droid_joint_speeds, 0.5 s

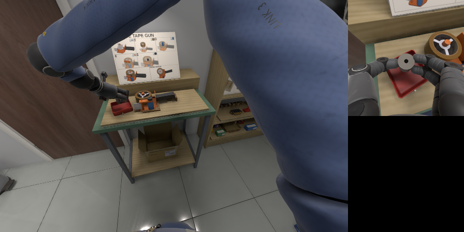R joints 127 -18 -107 96 -76 -7 -65, 707 347 88, 68 -1 -73, -2 -100 0, 26, tips 0 -26 158, 15 23 159, -15 23 160. Torso joints 448. Base. Camera 139 4 452, 75 3 -66, 4 -100 0

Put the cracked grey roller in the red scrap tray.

[-0.05, -0.02, -0.04, 0.00, 0.02, -0.04, 0.02, 0.92, 0.000, 0.000, 0.000, 0.000, 0.000, 0.000, 0.000, 0.000, 0.000, 0.000, 0.000, 0.000, 0.000]
